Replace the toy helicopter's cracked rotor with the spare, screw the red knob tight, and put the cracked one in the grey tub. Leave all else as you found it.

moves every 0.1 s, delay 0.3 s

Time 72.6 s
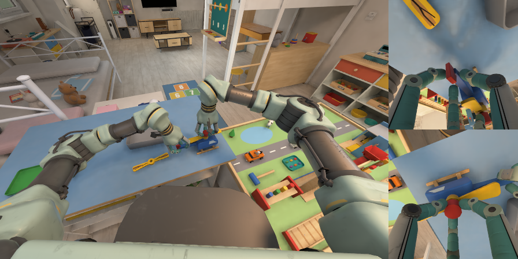C548 R513621353500600500412500548024t500480646i517510646m482509646e575564319 L483633341532594512466500594026t500521646i518489646m481490647e401590307

R501498498500498500500t500505498i495497497m506496497
R501498498500494500500t500501500i499500500m501500500
R501498498500485500500t500498500i501501500m499501500
R500499499500473500500t500497500i502501500m498501500
R500499499500456500500t500496500i504501500m497501500
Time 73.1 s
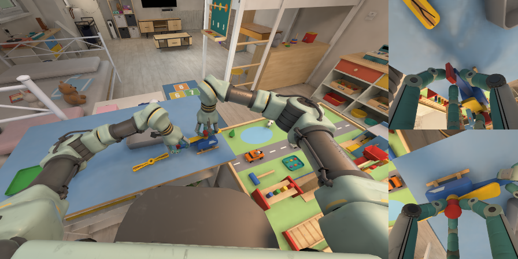C548 R513621353500600500412500548024t500480646i517510646m482510646e575564319 L483633341532594512466500594026t500521646i518489646m481490647e401590307

R500499499500441500500t500495500i505502500m496503500
R501498499500431500500t500496500
R501498499500427500500
R501498500500426500500t500499500i502501501
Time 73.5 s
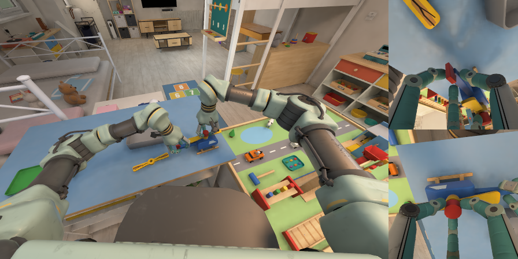C548 R513621353500600500402500521030t500477646i519511646m479511647e575562320 L483633341532594512466500594026t500521646i518489646m481490647e401590307

R501498499500425500500t500499500
R500498499500425501500
R500498499500425501500
R500498499500426500500
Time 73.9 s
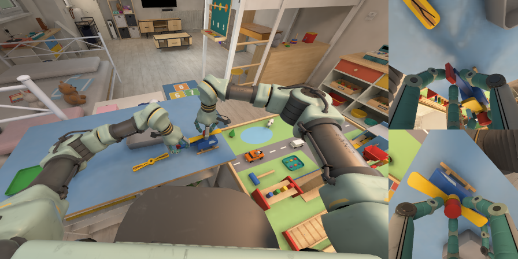C548 R513621354500600500419500442038t500473646i523513646m476514647e575556320 L484633341532594512466500594026t500521646i518489646m481490647e401590307

R501498499500426500500
R501499499500426500500
R501499499500425500500
R501499499500425500500
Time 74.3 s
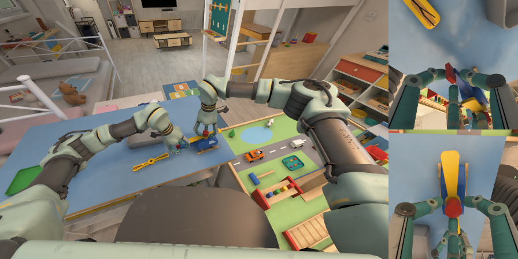C548 R513620354500600500494500400040t500472646i524514647m476514647e574550320 L484633341532594512466500594026t500521646i518489646m481490647e401590307

R501498499500425500500
R500498498500426501500
R500498498500426501500
R500499499500426500500
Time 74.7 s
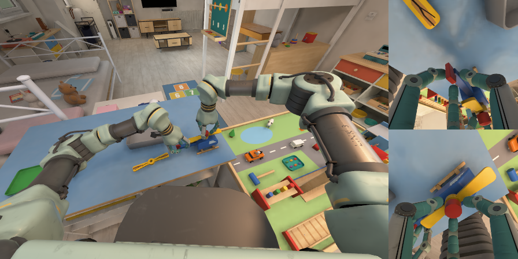C548 R513620354501600500580499441040t500472646i524514647m476514647e573545320 L484633341532594512466500594026t500521646i518489646m481490647e401590307

R501499499500425500500
R501499499500425500500
R501499499500429500500
R500499498500450500500
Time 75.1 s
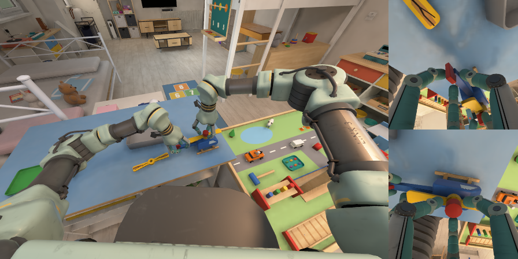C548 R513620354500600500599500513040t500472646i524514647m476514647e572542320 L484633341532594512466500594026t500521646i518489646m481490647e401590307

hold
R501498499500491500500
hold
hold
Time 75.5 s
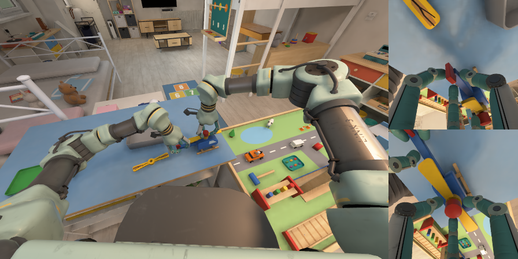C548 R513621354500600500559500581040t500472646i524514647m476514647e571540320 L484633341532594512466500594026t500521646i518489646m481490647e401590307

hold
Rt500508500i495497500m505497500
Rt500510500
R501499499t500505500i495497500m505497500
Rt500499500i495497500m505497500
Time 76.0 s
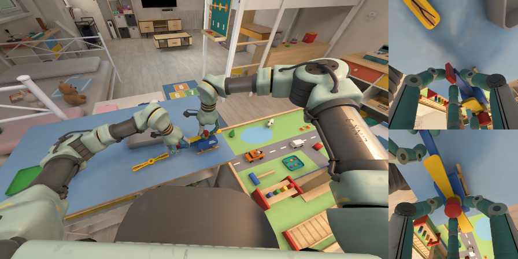C548 R513620354501600500552500585039t500472646i524514647m476514647e571539320 L484633341532594512466500594026t500521646i518489646m481490647e401590307

Rt500504498i494497497m506497497
Rt500512495i486493493m513493493
Rt500518492i480489488m520489488
Ri480489488
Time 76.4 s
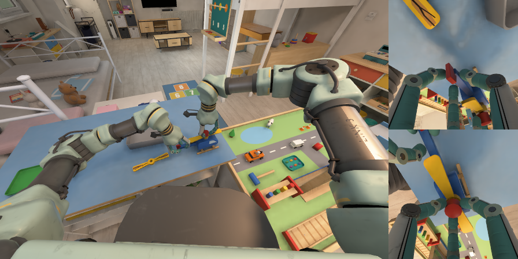C548 R513620354501600500552500585027t500478647i519510647m481510647e571539320 L484633341532594512466500594026t500521646i518489646m481490647e402590307

R500498499500513500500m519489488
R500498499500537500500e501510501
R500498499500558500500t500514493i481490489
R501499499501570500500
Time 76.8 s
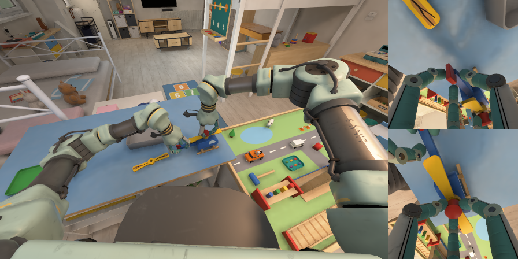C548 R513621354500600500553500585023t500481646i517510646m483510646e571540320 L484633341532594512466500594026t500521646i518489646m481490647e401590307

R501499498501573500500
R500499498500574500500
R500499499500575500500
R500498499500575500500
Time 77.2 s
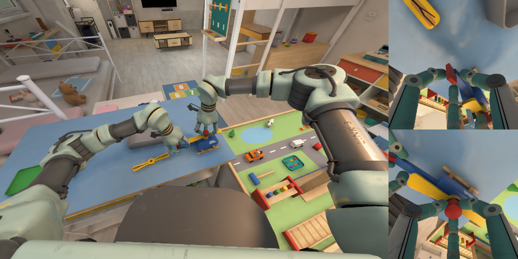C548 R513621354500600500594500535023t500481646i517510646m483510646e572542320 L483633341532594512466500594026t500521646i518489646m481490647e401590307

R501498499500575500500
R501499499500575500500
R501499499500575500500
R500499499501575500500
